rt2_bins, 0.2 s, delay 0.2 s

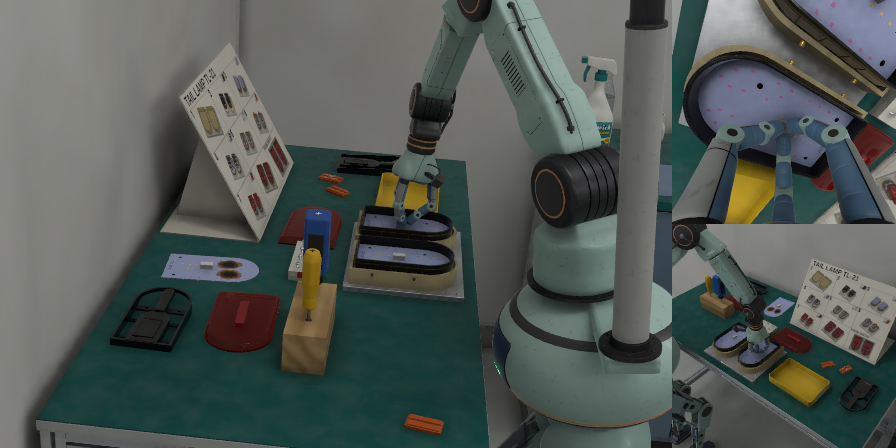R 246 -399 63, 10 9 -99, 99 0 10, 7, tips 0 -9 143, 11 6 145, -11 6 145. Base. Camera 246 1487 871, 7 -91 -40, -99 -10 6

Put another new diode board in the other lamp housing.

0 128 128 128 128 128 128 231 128 116 132 143 136 135 114 137 135 128 128 128
